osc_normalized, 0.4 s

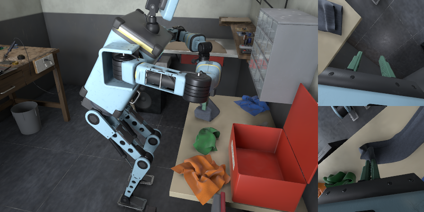R 429 -61 74, 0 -4 -100, 36 93 -3, 4. L 389 347 70, 1 0 -100, -50 86 0, 50. Base. Camera 430 -1146 672, -19 85 -49, 97 22 0

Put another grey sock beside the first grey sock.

[0.102, 0.314, 0.046, -0.195, 0.064, 0.156, 1.00, 0.000, 0.000, 0.000, 0.000, 0.000, 0.000, 0.09, 0.000, 0.000, 0.000]
